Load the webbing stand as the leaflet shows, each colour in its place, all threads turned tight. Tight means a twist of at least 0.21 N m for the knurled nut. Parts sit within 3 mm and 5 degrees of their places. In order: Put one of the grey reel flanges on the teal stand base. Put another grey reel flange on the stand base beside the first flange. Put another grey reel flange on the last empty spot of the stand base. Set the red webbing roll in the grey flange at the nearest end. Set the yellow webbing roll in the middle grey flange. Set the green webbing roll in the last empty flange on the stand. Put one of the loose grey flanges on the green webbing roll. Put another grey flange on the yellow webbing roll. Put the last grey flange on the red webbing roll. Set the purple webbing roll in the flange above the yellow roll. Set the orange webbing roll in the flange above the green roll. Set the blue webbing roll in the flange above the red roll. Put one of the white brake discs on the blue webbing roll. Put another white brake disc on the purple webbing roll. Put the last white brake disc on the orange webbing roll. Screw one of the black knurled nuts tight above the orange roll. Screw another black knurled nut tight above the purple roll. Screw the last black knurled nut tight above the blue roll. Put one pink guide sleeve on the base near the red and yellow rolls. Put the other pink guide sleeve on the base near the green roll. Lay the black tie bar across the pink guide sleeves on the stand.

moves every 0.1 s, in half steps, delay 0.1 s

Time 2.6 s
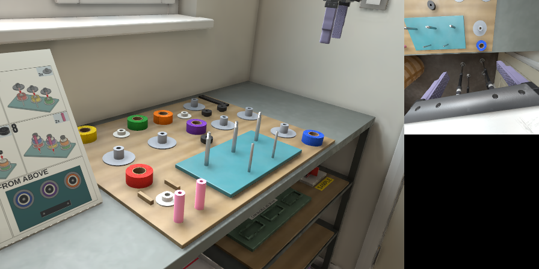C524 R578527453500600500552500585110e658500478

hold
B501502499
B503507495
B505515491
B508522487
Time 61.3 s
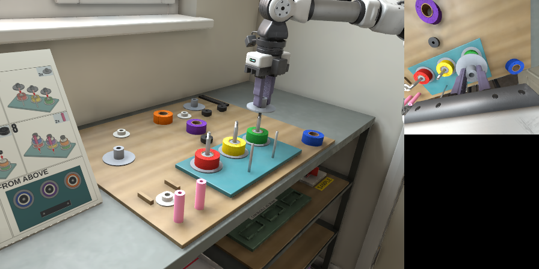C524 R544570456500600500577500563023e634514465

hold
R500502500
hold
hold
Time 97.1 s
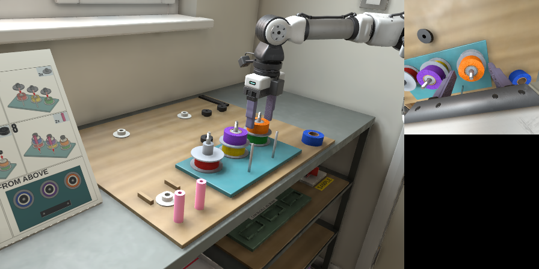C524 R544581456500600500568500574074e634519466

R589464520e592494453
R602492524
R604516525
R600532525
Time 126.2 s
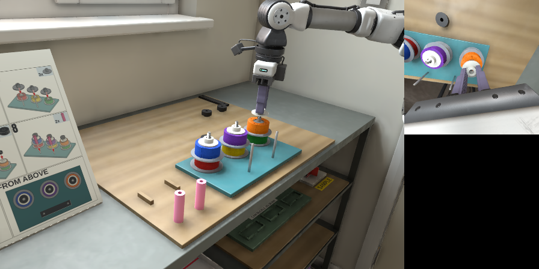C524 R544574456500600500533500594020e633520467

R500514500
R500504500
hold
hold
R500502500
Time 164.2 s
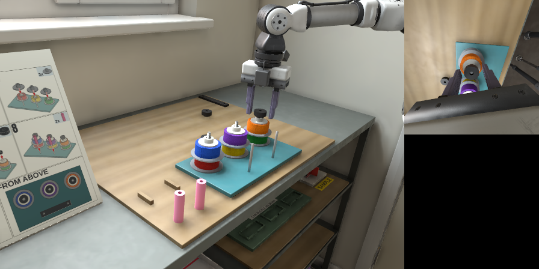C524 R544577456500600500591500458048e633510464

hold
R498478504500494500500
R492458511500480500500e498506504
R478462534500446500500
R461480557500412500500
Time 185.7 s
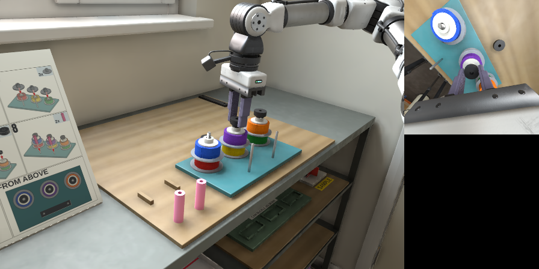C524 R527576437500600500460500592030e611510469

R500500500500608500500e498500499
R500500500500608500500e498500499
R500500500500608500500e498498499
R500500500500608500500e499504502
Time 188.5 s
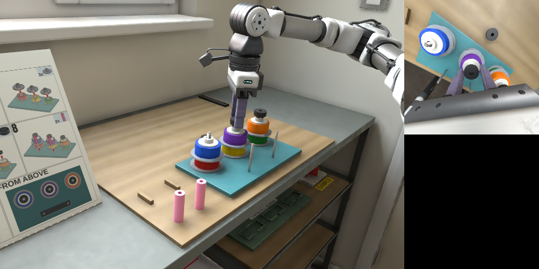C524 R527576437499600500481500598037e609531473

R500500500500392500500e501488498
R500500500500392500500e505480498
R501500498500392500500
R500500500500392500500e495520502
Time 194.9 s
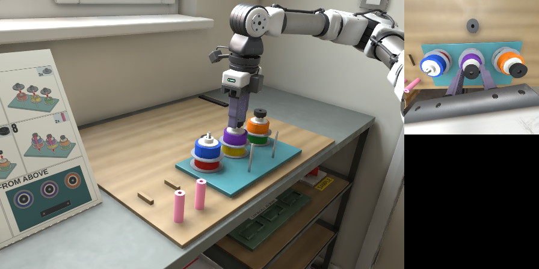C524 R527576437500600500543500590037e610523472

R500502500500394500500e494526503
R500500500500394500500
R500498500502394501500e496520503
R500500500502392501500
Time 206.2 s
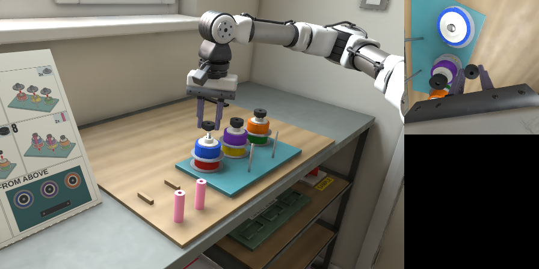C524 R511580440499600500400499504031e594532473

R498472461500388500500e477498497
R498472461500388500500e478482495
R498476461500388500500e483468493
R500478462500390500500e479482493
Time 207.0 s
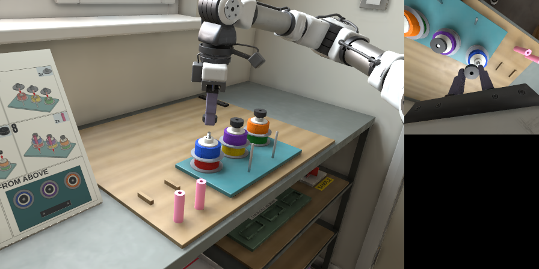C524 R510569422500600500507500400030e584529471

R500512487500460500500
hold
R500502500
hold
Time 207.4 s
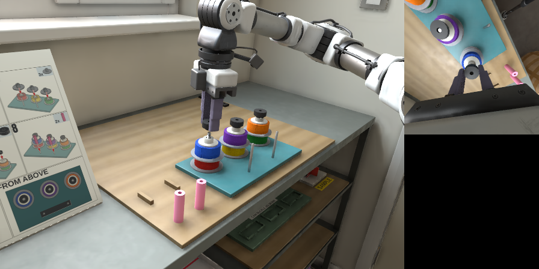C524 R510571419500600500540500408030e581531470

hold
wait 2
R500504500
R500508500
R500512500
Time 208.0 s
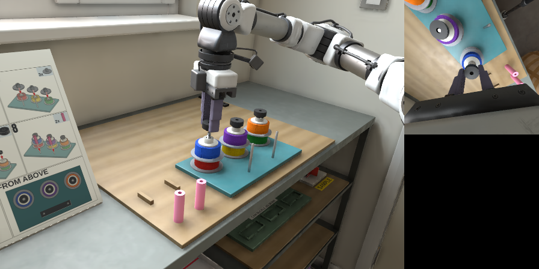C524 R510572419500600500540500408030e581532471

R500512500
R500512500
R500512500
R500508500
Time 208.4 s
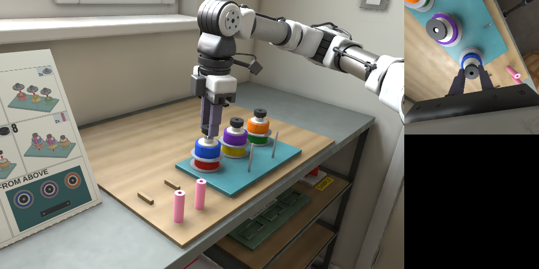C524 R510575419500600500540500408030e582533471

hold
hold
R500502500500546500500e501488498
R500502500500590500500
R500502500500606500500e506482501
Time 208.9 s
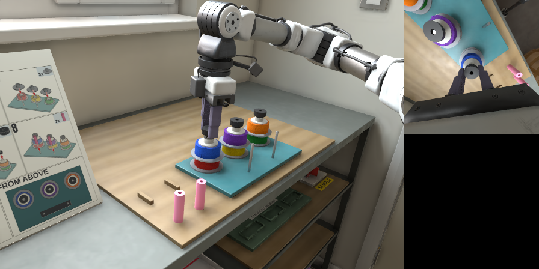C524 R510575419500600500527500404030e582533471

R500502500500608500500
R500502500500608500500e505474498
R500502500500606500500
R500502500500606500500e505478498
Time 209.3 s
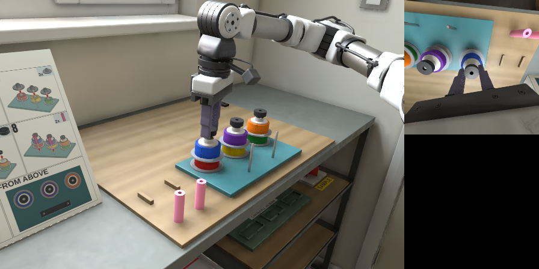C524 R510575419500600500449500414030e583528471

R500502500500608500500
R500502500500608500500e506472497
R500502500500606500500
R500502500500606500500e506472497
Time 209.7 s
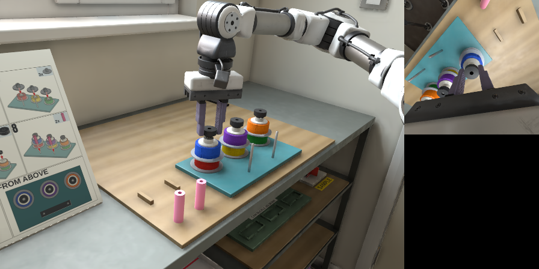C524 R510575419500600500403500477030e584523470

R500502500499608502500
R500502500500608500500e505470494
R500502500500606500500
R500502500500606500500e506466492
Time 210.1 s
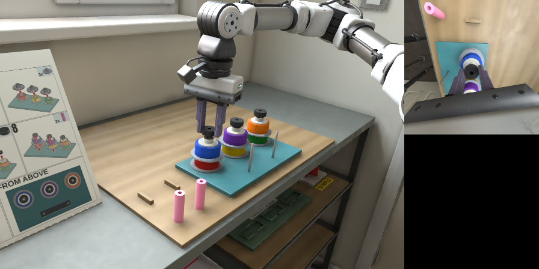C524 R510575419500600500416500554030e585517469

R500502500500606500500
R500502500500608500500
R500502500500608500500e500500500
R500502500500606500500
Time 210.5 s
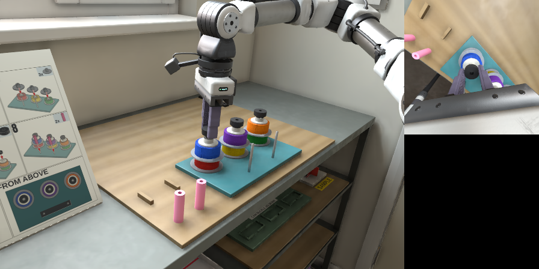C524 R510575419500600500481500598030e586511467

R500502500500606500500e502500501
R500502500500608500500e501504503
R499502502500608500500
R500502500500606500500e501506503
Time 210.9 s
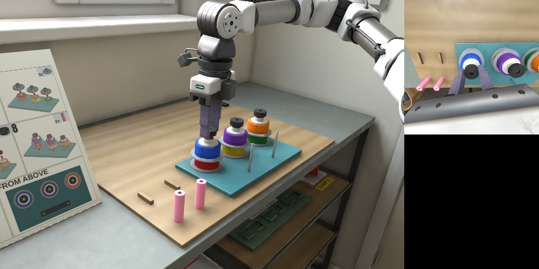C524 R510575419500600500558500581030e586511467

R499502502500606500500
R500502500500606500500e501496498
R500502500500608500500e501508503
R500502500500608500500
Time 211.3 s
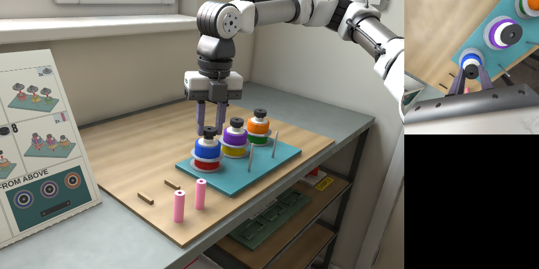C524 R510575419500600500599500515030e586511467

R500502500500600500510
R500502500500570500507
hold
R499502502500468500500
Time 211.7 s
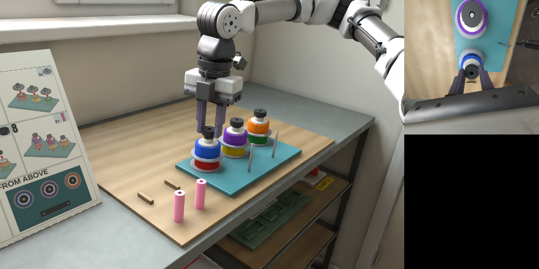C524 R510575419500600500585500448030e586509466

R499502502500418500500e497526510
R500500500500396500500
R501500498500392500500e495530509
R500500500500392500500
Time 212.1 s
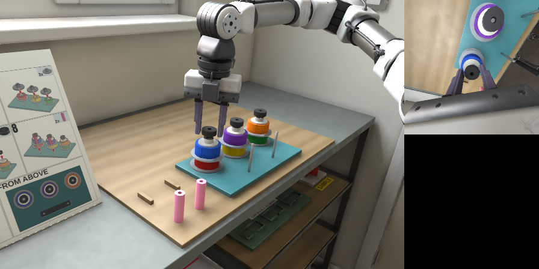C524 R510576419500600500598500483037e585513468

R498500499500392500500e496530507
R500500500500392500500
R500500500500392500500e497524505
R500500500500392500500
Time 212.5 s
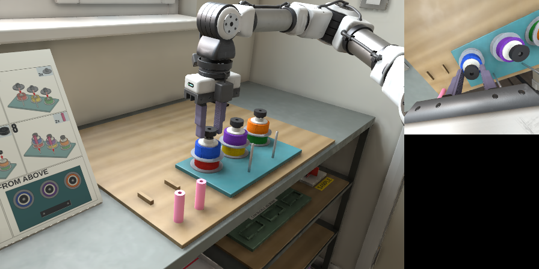C524 R510576419500600500573500568037e584520469

R500500500502392501500
R500500500500392500500e495528504
R500500500500392500500
R500500500500392500500e495522502
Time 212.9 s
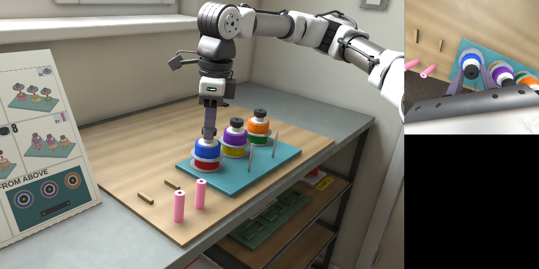C524 R510576419500600500501500600037e583526470

R500500500500392500500
R500500500500392500500e494516499
R498500499500392500500
R500500500502394501500e499510502
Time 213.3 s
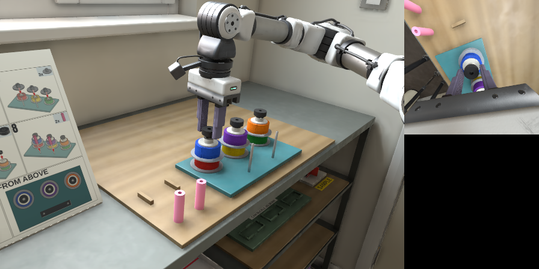C524 R510576419500600500428500569037e582531471

R500500500502394501500e504484500
R500500500500392500500e504486500
R500500500500392500500
R500500500500392500500e496516500
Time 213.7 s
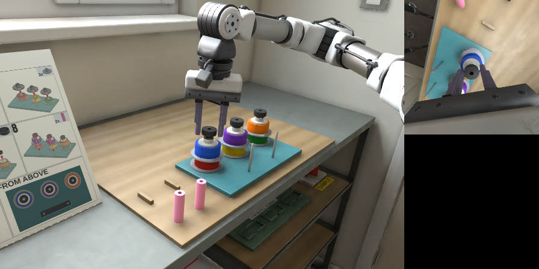C524 R510576419500600500400500495037e582531471

R500502500500392500500e501490498
R500500500500392500500e504482500
R500500500500392500500e500496500
R500500500500392500500
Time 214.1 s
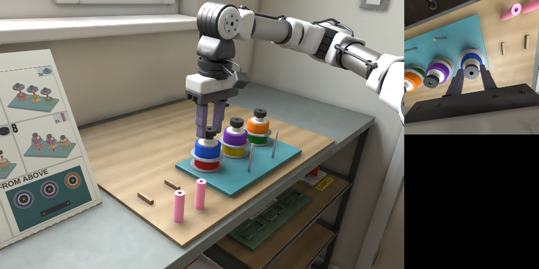C524 R510576419500600500435500424037e582531471

R500500500500392500500e496518500
R500500500500392500500
R500500500500398500485
R500500500500430500500e498508499
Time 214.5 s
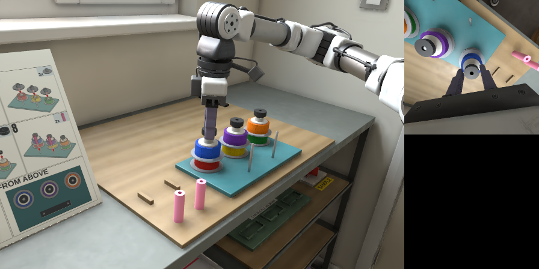C524 R510576419500600500511500401037e581534471

R500500500500466500500
R500500500500488500500
hold
hold
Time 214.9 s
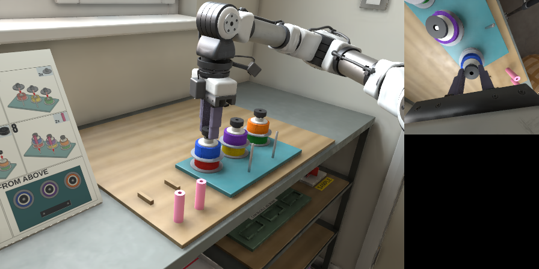C524 R510576419500600500544500410031e581536471

hold
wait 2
R500500500500544500500
R500500500500590500500e508484502
R500500500500606500500
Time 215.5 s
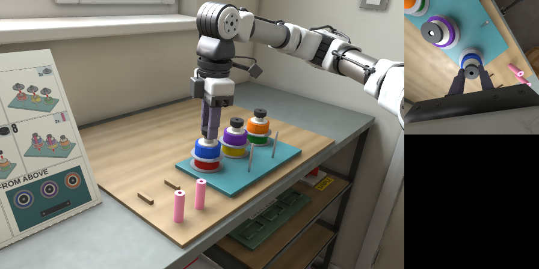C524 R510576419500600500523500403031e581535471

R500500500500608500500e507476499
R500500500500608500500
R500500500500608500500e505476498
R500500500500608500500
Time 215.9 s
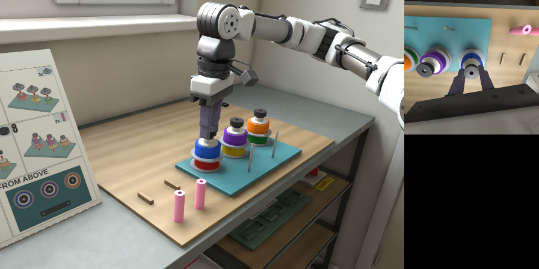C524 R510576419500600500445500417031e583531470

R500500500500608500500e506470497
R500500500500608500500
R500500500500608500500e505468494
R500500500500608500500
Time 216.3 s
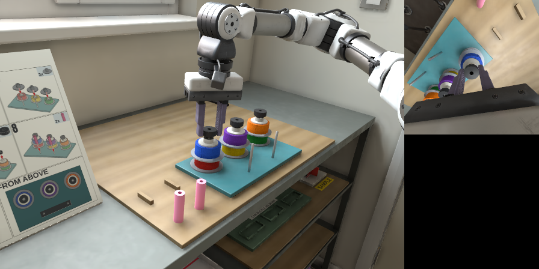C524 R510576419500600500401500483031e584525470

R500500500500608500500e505470494
R500500500500608500500
R500500500500608500500e504470493
R498500499500608500500e505464491
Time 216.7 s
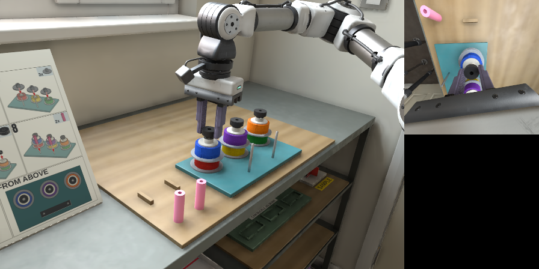C524 R510576419499600500420500560031e585518469

R498500499500608500500
R498500499500608500500e500498500
R498500499500608500500
R498500499500606500500
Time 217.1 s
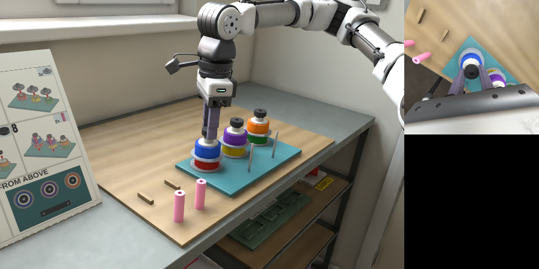C524 R510576419500600500489500599031e586513467

R497500501500608500500e501504503
R499500502500608500500
R499500502500608500500e500502500
R499500502500608500500e502502501
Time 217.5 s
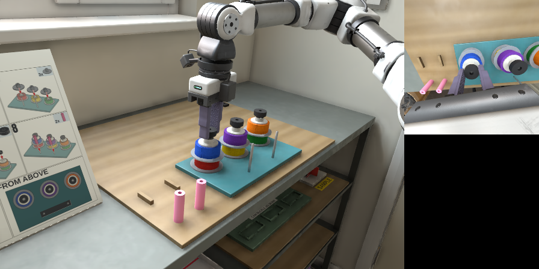C524 R510576419500600500564500576031e586513467

R499500502500608500500e500500500
R499500502500608500500e498510504
R499500502500608500500
R499500502500608500500
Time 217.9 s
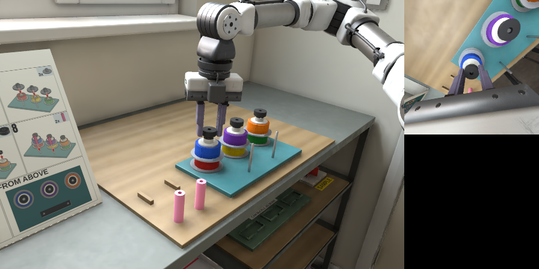C524 R510576419500600500600500505031e586513467

R499500502502602501510
R499500502502570501506e505472491
R501500503500528500500
R499500502500468500500
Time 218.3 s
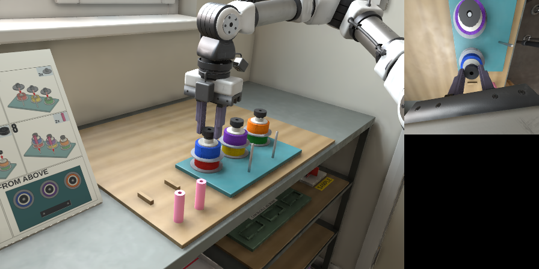C524 R510576419500600500585500447031e586509466

R500500500500418500500
R500500500500396500500e497532510
R500500500500392500500
R500500500500392500500
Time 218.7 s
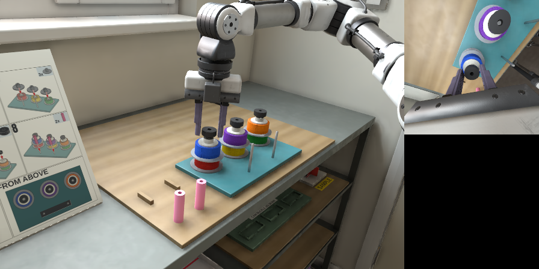C524 R510576419500600500600500493037e586513467

R500500500500392500500e495530509
R500500500500392500500
R500500500502392501500e495530506
R500502500500392500500
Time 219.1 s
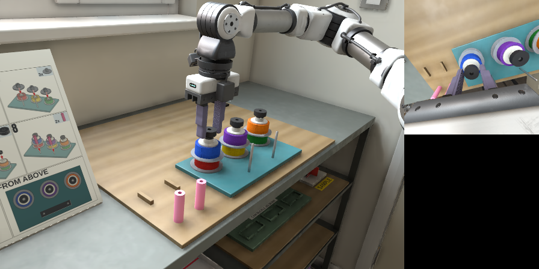C524 R510576419500600500566500575037e585521469

R500500500500392500500e495526504
R500500500500392500500
R501500498500392500500e495522502
R500500500500394500500
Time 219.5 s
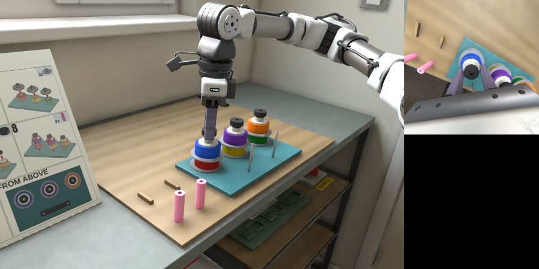C524 R510576419500600500490500599037e583527470

R498500499500394500500e495520502
R500500500502392501500
R500500500502392501500e496522503
R500500500500392500500e501488498
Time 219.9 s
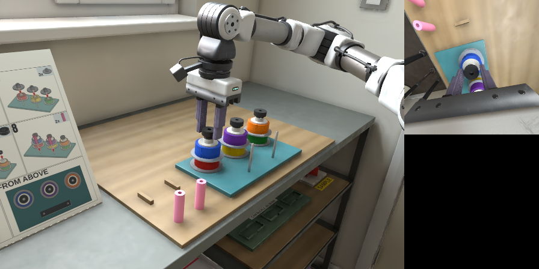C524 R510576419499600500421500561037e582532471

R500500500500392500500e504478497
R502500501500392500500
R500500500500392500500e495520502
R498500499500392500500e500490500
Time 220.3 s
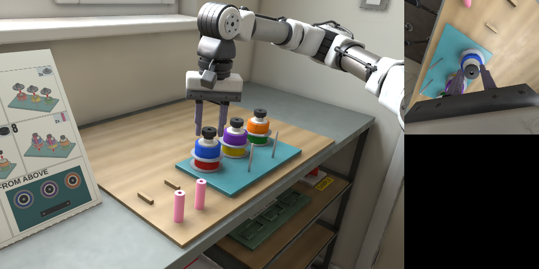C524 R510576419500600499401500484037e582532471

R500500500502392501500e504484500
R502500501502392501500e502504501
R500500500500392500500
R500500500500392500500e501492498
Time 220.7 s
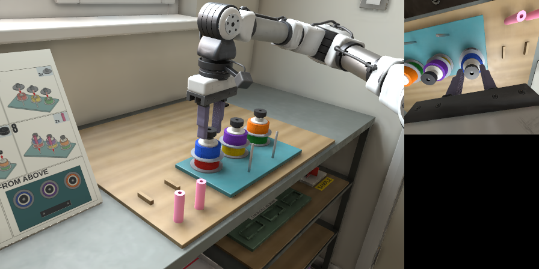C524 R510576419500600500444500417037e582532471

R500500500500394500500e505478498
R500498500500394500500
R498500499500398500485e496520503
R500502500500428500500
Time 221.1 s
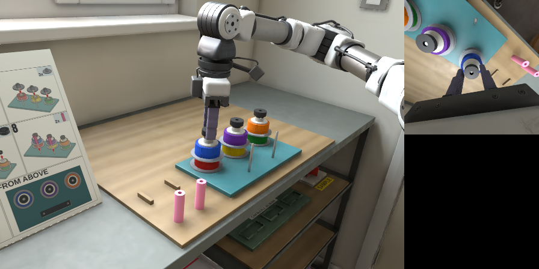C524 R510576419500600500521500402037e582532471

R500500500500464500500
R500500500500488500500
hold
R500500500500500500500
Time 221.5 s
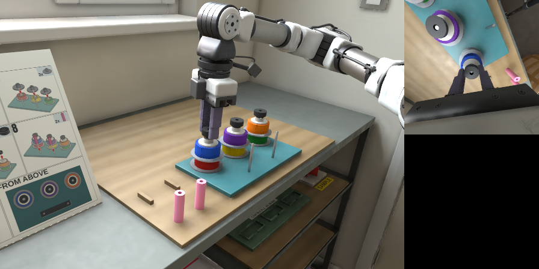C524 R510576419500600500545500411031e582534471

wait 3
R500500500500546500500e501488498
R500500500500590500500
R500500500500606500500e505474498
R500500500500608500500
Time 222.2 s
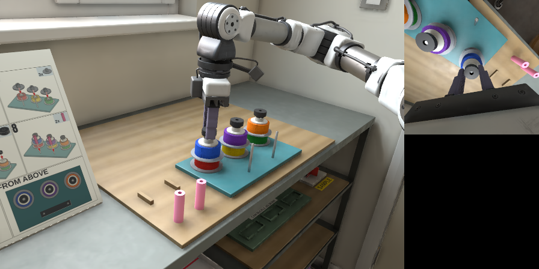C524 R510576419500600500503500400031e582532471

R500500500500608500500e505476498
R500500500500608500500e506470497
R500500500500608500500
R500500500500608500500e506474497
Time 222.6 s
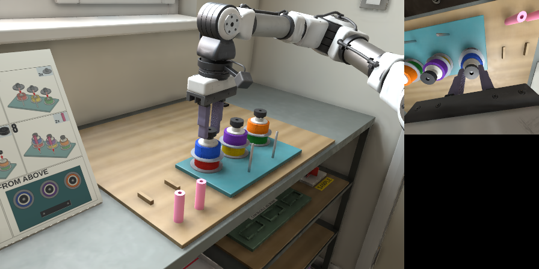C524 R510576419500600500429500429031e583526470

R500500500500608500500
R500500500500608500500e507468495
R500500500500608500500
R500500500500608500500e505470494
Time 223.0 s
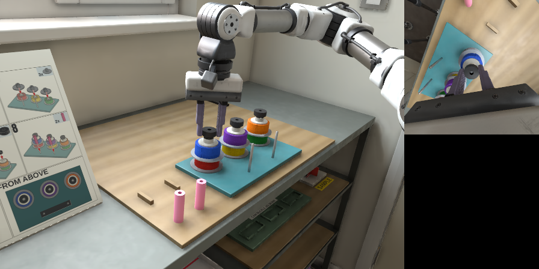C524 R510576419500600500400500503031e585520469

R500500500500608500500e506464492
R500500500500608500500
R500500500500608500500e502488496
R498500499500608500500e500500500
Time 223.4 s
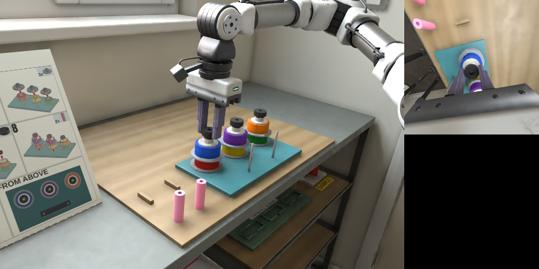C524 R510576419500600500434500575031e586513467

R498500499500608500500
R498500499500608500500e500500500
R499500502500608500500
R499500502500608500500e501506503
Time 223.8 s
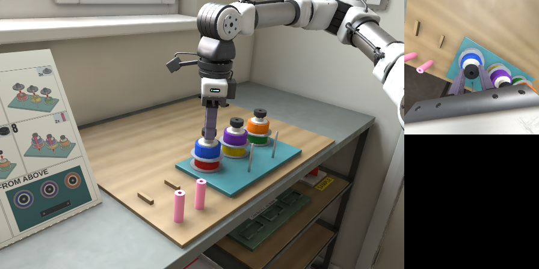C524 R510576419500600500509500600031e586513467

R499500502500608500500e500510504
R499500502500608500500
R499500502500608500500e500502500
R499500502500608500500
